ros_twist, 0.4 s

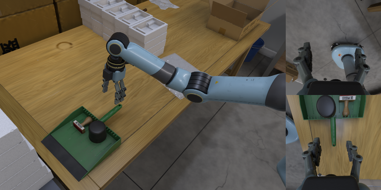R 593 -493 907, 9 9 -99, 72 -70 0, 68. L 501 241 769, 0 0 -100, 0 -100 0, 104. Camera 570 126 1545, -12 -70 -71, -99 7 10

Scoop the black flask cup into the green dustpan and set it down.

finished: true
